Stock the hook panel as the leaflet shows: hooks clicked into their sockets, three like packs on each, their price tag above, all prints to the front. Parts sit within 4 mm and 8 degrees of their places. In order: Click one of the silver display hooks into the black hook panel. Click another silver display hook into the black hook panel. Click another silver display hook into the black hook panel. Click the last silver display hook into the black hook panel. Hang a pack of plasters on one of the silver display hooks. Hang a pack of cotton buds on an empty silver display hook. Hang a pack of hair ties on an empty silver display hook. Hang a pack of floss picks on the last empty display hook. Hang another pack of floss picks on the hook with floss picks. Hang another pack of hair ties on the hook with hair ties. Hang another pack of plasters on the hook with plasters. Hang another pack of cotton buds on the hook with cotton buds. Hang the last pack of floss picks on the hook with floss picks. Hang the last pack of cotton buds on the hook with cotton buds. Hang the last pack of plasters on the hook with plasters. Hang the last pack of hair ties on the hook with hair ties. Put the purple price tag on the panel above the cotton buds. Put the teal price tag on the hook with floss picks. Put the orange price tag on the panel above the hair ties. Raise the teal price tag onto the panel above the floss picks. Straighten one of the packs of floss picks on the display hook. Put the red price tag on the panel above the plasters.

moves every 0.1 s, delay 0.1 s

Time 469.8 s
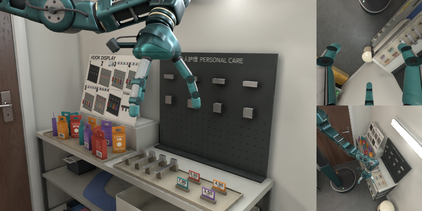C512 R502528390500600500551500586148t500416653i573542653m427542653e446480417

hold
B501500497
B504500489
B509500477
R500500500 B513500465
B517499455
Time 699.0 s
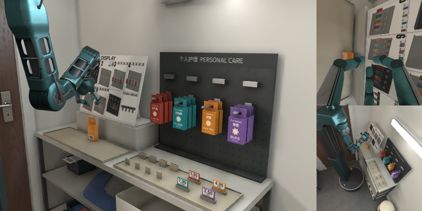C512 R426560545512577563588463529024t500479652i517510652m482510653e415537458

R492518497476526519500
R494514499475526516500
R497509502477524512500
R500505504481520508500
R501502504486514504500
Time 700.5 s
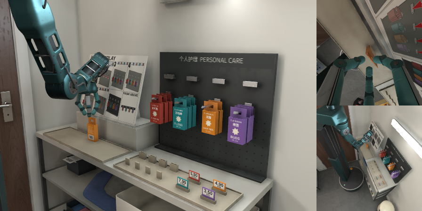C512 R423573544501600505597500476024t500479652i517510652m482510653e420532475

R500506500501500500500
R500502500
hold
R500500500
Rt500503500i498499500m503498500
Rt500505500i496498500m505497500
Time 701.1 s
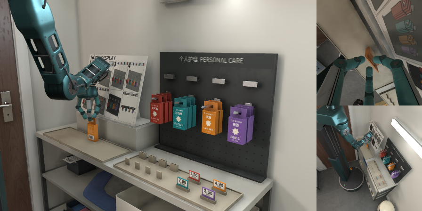C512 R423577544501600506597500476024t500480652i517510652m482510653e420532474

Rt500505500
Rt500505500i496497500m505497500
Rt500505500i496497500m505497500
Rt500505500i496497500m505497500
Rt500505500i495497500m505497499
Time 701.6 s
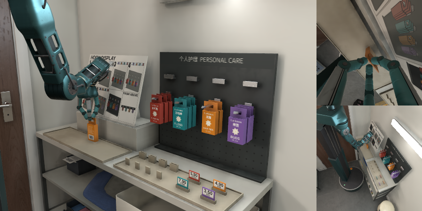C512 R423577544501600506597500476009t500488652i512507653m489506653e420532474

Rt500505500i495497500m506497499
Rt500505500i500500499m501499500
Rt500502499i496498498m502499499
Rt500504497i492495495m506496496
Rt500507495i487493493m511494493
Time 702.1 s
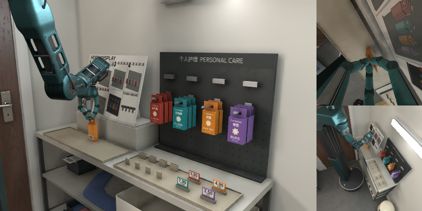C512 R423576544501600506597500476003t500492653i511506653m492504653e420532474

Rt500508495i487492492m512493492
R500499500m511494493
R500491500
R500482500
R498475500501498500500
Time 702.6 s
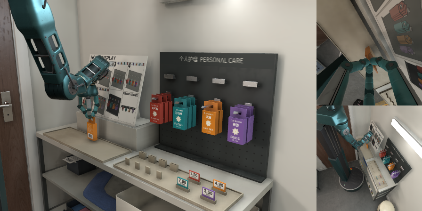C512 R423574544501600506597501476000t500492652i509505653m494504652e420532475

R496474500503496501500
R490482500507491502500
R483492499511485503500
R476495498517478505500
R473493499523474506500
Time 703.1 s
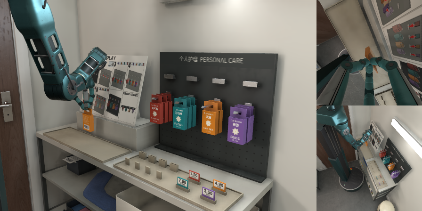C512 R417565544495598519600506494000t500492652i509505653m494504652e420533474

R476487499528474506500
R481481499531476506500
R491474500533479504500
R501469501535482502500
R511464501537486499500
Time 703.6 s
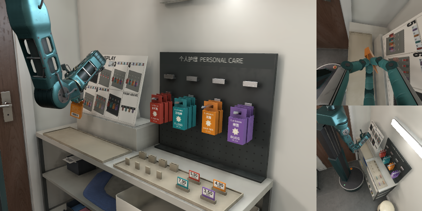C512 R407554545470574561591503541000t500492652i509505653m494504652e417537461

R518461499538489496500
R525459495539492493500
R530458492539495490500
R535459488538498486500
R539460484536500483500
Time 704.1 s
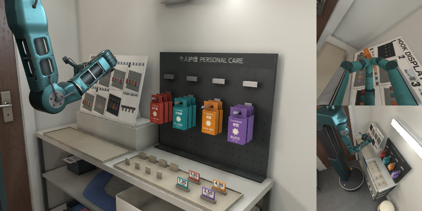C512 R419531543463522590581460543000t500493652i509505653m494504652e417538453

R542463478534502479500
R543467474532504475500
R543472471529506472500
R543477468526507470500
R544483464521508467500
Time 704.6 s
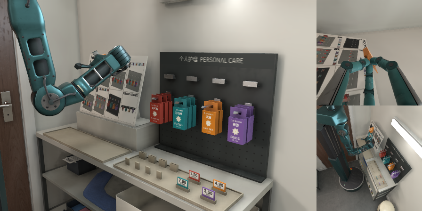C512 R442512530468482593553415502000t500493651i509505653m494504652e418538448

R545489462517510464500
R544496461512510463500
R544503459507510462500
R545509457501510461500
R545515455496510462500
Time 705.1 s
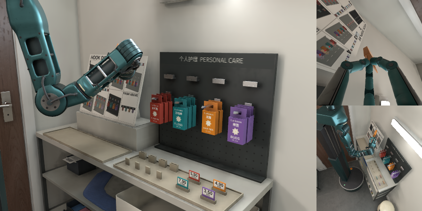C512 R466510508469482593487404477000t500493651i509505653m494504652e424538445

R546519454491509465500
R545523454487508468500
R544526454483507471500
R543527454480506474500
R542528453477504478500
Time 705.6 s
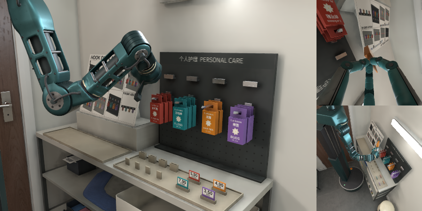C512 R489522484481518597432427501000t500493651i509505653m494504652e433536439

R542528452475503481500
R541527452473501484500
R541527453470500486500
R543526457466497489500
R546524463462494491500
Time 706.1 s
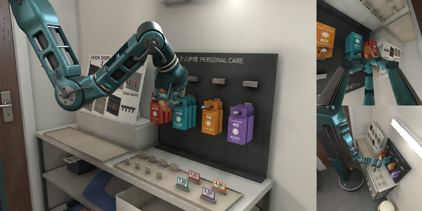C512 R511538457495565576413460529000t500493651i509505653m494504652e445531433

R546517476460492493500
R543510492460490495500
R536502511464488496500
R529496524468487497500
R521493526475490497500
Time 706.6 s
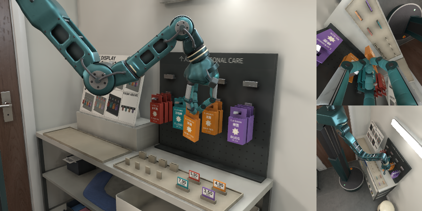C512 R533545450494598518405489528000t500493651i509505653m494504652e462522442

R514492520483493497500
R507495511491496498500
hold
hold
hold
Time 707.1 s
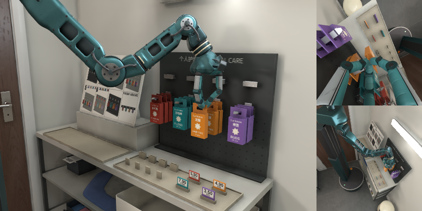C512 R538543456497600496402498520000t500493651i509505653m494504652e466517452

R500500501
hold
hold
hold
R504500504500500501500
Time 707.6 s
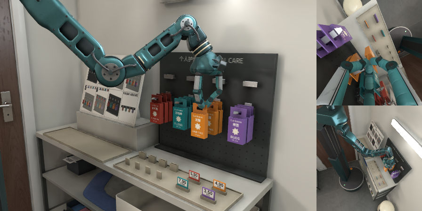C512 R538543456497600496402498521000t500493651i509505653m494504652e466517452

R508500509
R513499514500500501500
R515499517
R512500514
R507501509501500498500
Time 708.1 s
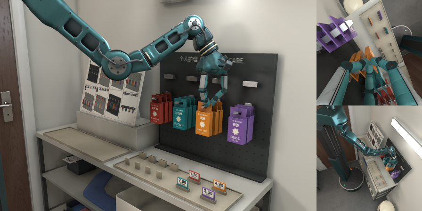C512 R544543462495600496402496521000t500493651i509505653m494504652e470513455

R503500503
hold
hold
hold
R501500501
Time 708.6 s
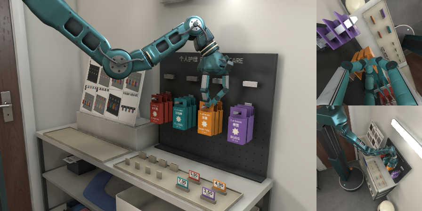C512 R545543464497600497402497521000t500493651i509505653m494504652e471512456

R502500501501501500500
hold
Ri488493493
Rt500503498i492495495m506497496
Rt500495500i500500498m497502499
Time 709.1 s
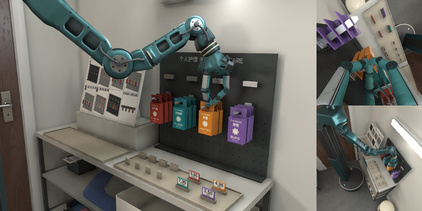C512 R546543464497600498402497521000t500493651i509505653m494504652e471512456

Rt500491501i505503500m492505501
Rt500490501i506503500m491505501
Rt500493501i506503500m492505501
Rt500497500i503502500m495503501
Ri501500500
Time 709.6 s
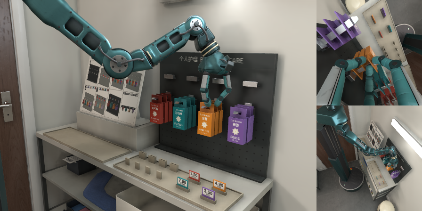C512 R546543464497600498402497521019t500482652i515509652m485508652e471512456

Rt500501500m498501501
Rm498501501
R500499500
R501495498
R502488492500502497500
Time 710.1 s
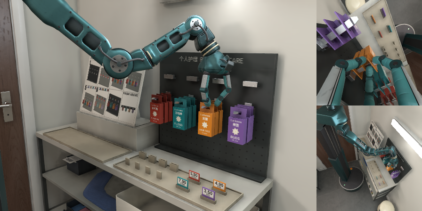C512 R545543464496600498402497521020t500482652i516509652m484509653e471511456

R506475474501505490500m501499500
R508466459502508485500t500497500i503501500m499501499
R507469460502507486500t500491500i507504500m494504499
R504479470501505489500t500486500i512507500m489507500
R502490485500503494500t500484500i514508500m486508500
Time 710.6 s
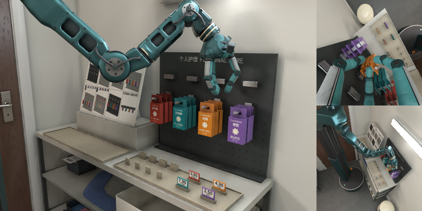C512 R549529448516599500406515531029t500477652i520511652m480511652e471513450

hold
R501500501t500494500
hold
hold
hold
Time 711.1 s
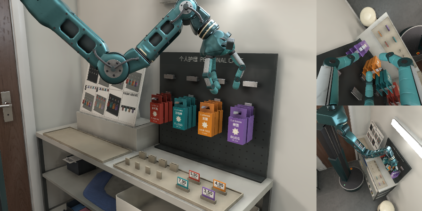C512 R550528446519598499407519533057t500463653i532518652m468518652e470514448

B499500499
B492500492
B478500479
B463501463
R494496497 B451502451
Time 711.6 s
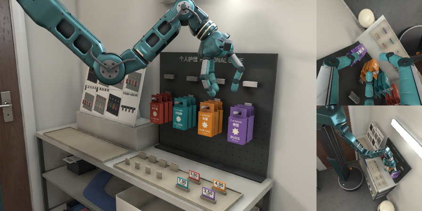C512 R546529440518598498408518536057t500463653i532518652m468518652e466514445

R492495495 B444503444
B442503443
B444503446
B451502453
B463502464
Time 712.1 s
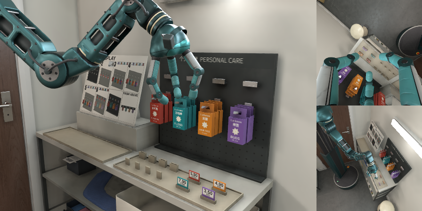C512 R511527403519598495418519554057t500463653i532518652m468518652e438514426

B479501479
R504502501 B494501492
R506503501 B505501492
B514500479
B522500463
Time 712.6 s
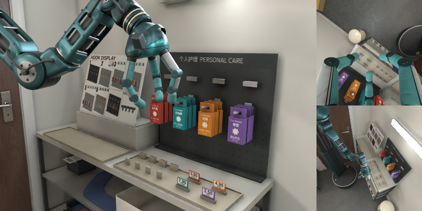C512 R503527394518598493422519559057t500463653i532518652m468518652e427514420

R501500498 B529499450
B534499439
R500501496 B538498431
B542497426
B544497423
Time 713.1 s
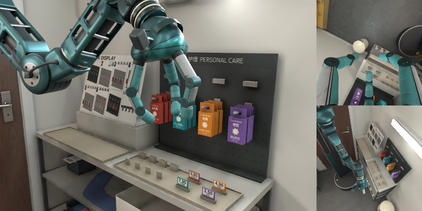C512 R508527359517598490436519574057t500463653i532518652m468518652e439514403

B545497423
B543497425
B540497430
B536498438
B531498447
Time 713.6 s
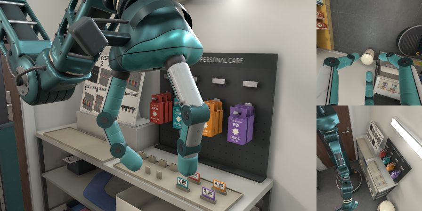C512 R505528314513598486458518589057t500463653i532518652m468518652e449514375

B524499459
B516499472
R500498503 B508499486
R500498504
hold
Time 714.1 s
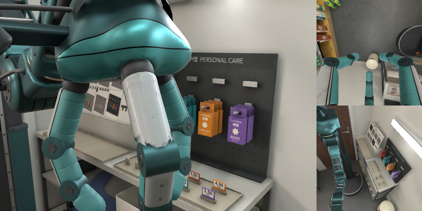C512 R499528296511598485468518593057t500463653i532518652m468518652e451514360

hold
hold
hold
hold
hold
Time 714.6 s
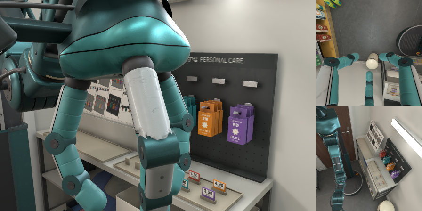C512 R500528297511598484468518593057t500463653i532518652m468518652e451514361

hold
R500500502 B500500500
R502503505500499500500
R506508511501497501500
R512515521502494502500
